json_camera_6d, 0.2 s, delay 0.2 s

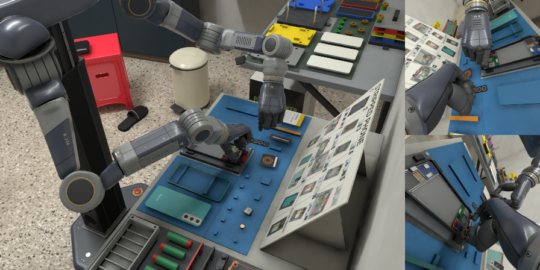R 111 55 1134, 44 74 51, 42 -67 61, 5, tips 17 32 106, 18 61 108, 6 44 68, -10 41 60, -21 40 54. L 177 -24 1178, -4 76 64, 13 -64 76, 0, tips 21 -44 80, 17 -48 124, 6 -43 74, -10 -40 66, -22 -39 60. Base. Camera 834, -5 -74 -67
{"right": {"position": [0.111, 0.055, 1.134], "rotation": [-0.792, 0.048, 0.609, 0.425, -0.673, 0.606], "gripper": 0.005, "thumb": [0.017, 0.032, 0.106], "index": [0.018, 0.061, 0.108], "middle": [0.006, 0.044, 0.068], "ring": [-0.010, 0.041, 0.060], "little": [-0.021, 0.040, 0.054]}, "left": {"position": [0.177, -0.024, 1.178], "rotation": [-0.991, -0.116, 0.068, 0.127, -0.635, 0.762], "gripper": 0.000, "thumb": [0.021, -0.044, 0.080], "index": [0.017, -0.048, 0.124], "middle": [0.006, -0.043, 0.074], "ring": [-0.010, -0.040, 0.066], "little": [-0.022, -0.039, 0.060]}, "base": [0.000, 0.000, 0.000]}

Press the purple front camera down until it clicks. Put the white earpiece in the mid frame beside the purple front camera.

{"right": {"position": [0.111, 0.055, 1.134], "rotation": [-0.792, 0.048, 0.609, 0.425, -0.673, 0.606], "gripper": 0.002, "thumb": [0.017, 0.034, 0.105], "index": [0.019, 0.058, 0.107], "middle": [0.006, 0.044, 0.068], "ring": [-0.010, 0.041, 0.060], "little": [-0.020, 0.040, 0.055]}, "left": {"position": [0.177, -0.023, 1.178], "rotation": [-0.991, -0.116, 0.068, 0.126, -0.635, 0.762], "gripper": 0.000, "thumb": [0.021, -0.044, 0.080], "index": [0.017, -0.048, 0.125], "middle": [0.006, -0.043, 0.074], "ring": [-0.010, -0.040, 0.066], "little": [-0.022, -0.039, 0.060]}, "base": [0.000, 0.000, 0.000]}
